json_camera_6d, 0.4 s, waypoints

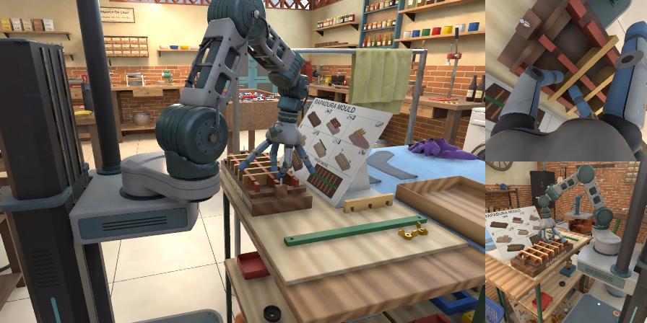R 108 33 922, -15 95 27, -28 -30 91, 20, tips 0 -20 157, 118 0 143, 0 20 157, -119 0 142. Base. Camera 1187, -1 -95 -31
{"arm": {"position": [0.108, 0.033, 0.922], "rotation": [-0.950, -0.060, -0.307, -0.277, -0.297, 0.914], "gripper": 0.020, "thumb": [0.000, -0.020, 0.157], "index": [0.118, 0.000, 0.143], "middle": [0.000, 0.020, 0.157], "ring": [-0.119, 0.000, 0.142]}, "base": [0.000, 0.000, 0.000]}

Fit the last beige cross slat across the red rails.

{"arm": {"position": [0.137, 0.013, 0.878], "rotation": [-0.992, -0.063, -0.108, -0.086, -0.284, 0.955], "gripper": 0.021, "thumb": [0.000, -0.020, 0.157], "index": [0.124, 0.000, 0.138], "middle": [0.000, 0.020, 0.157], "ring": [-0.124, 0.000, 0.138]}, "base": [0.000, 0.000, 0.000]}
